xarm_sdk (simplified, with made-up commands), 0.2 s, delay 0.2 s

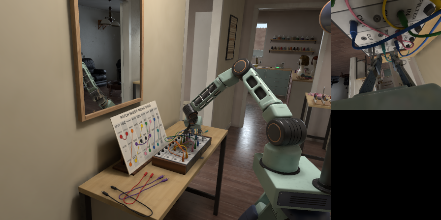R 336 -546 903, -20 -70 -69, 96 -28 0, 30. Base. Camera 430 883 1450, 8 -96 -28, -100 -9 3
arm.set_servo_cartesian([336.2, -545.7, 902.9, 179.6, 46.5, 73.6])
arm.set_gripper_position(184)
base.move(0.0, 0.0, 0.0)

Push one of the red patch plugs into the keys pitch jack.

arm.set_servo_cartesian([335.4, -545.3, 938.4, 179.6, 46.5, 74.1])
arm.set_gripper_position(147)
base.move(0.1, 0.1, 0.0)
